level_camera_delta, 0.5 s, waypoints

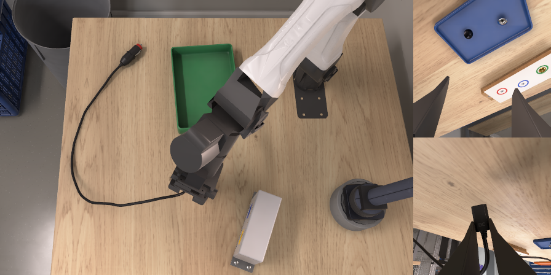R 6 786 189, -35 82 -45, 89 15 -42, 17. L 17 739 -154, -33 94 3, -66 -21 -72, 75. Camera 848, 5 94 34, 100 -5 0

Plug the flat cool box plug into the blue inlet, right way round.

R526510480490555436490
